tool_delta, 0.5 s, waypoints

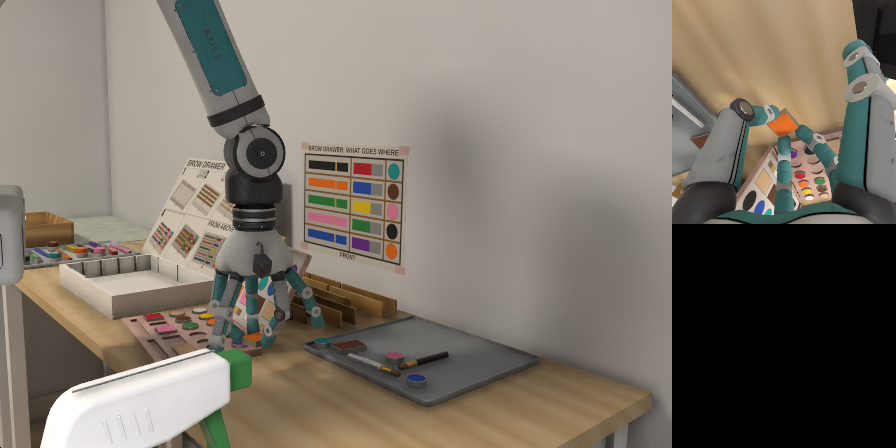R -108 280 824, 0 100 0, -75 0 66, 30, tips 0 -23 146, 95 -31 142, 13 19 146, -13 19 146, -95 -31 142. Base. Camera 347, 0 15 99, 100 -2 0

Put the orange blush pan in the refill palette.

R541629499500501424485t500506498i499500500m498496498r501495498l502500501 B500500500
